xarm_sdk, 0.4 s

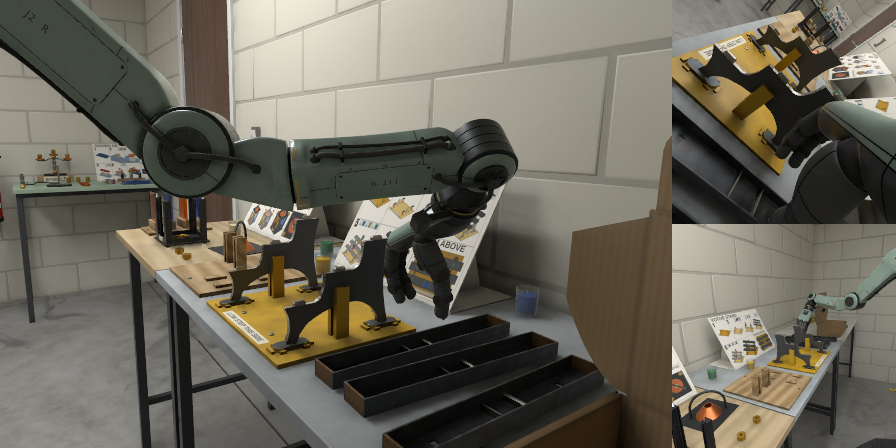R 691 -70 83, 21 6 -98, -17 99 3, 63, tips 19 15 149, 31 97 150, 8 97 150, -13 48 79. Base. Camera 292 -689 329, 37 91 -18, 93 -38 1
arm.set_servo_cartesian([690.5, -69.8, 82.5, 178.4, 12.7, -170.8])
arm.set_gripper_position(463)
arm.move_thumb(19.3, 15.3, 148.7)
arm.move_index(30.5, 97.2, 150.0)
arm.move_middle(8.3, 97.1, 149.8)
arm.move_ring(-13.4, 48.2, 79.4)
base.move(0.0, 0.0, 0.0)

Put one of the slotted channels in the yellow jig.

arm.set_servo_cartesian([690.4, -69.8, 44.5, 179.1, 12.3, -170.6])
arm.set_gripper_position(464)
arm.move_thumb(19.4, 15.1, 148.7)
arm.move_index(30.6, 98.0, 150.0)
arm.move_middle(8.3, 97.2, 149.8)
arm.move_ring(-13.5, 49.0, 78.7)
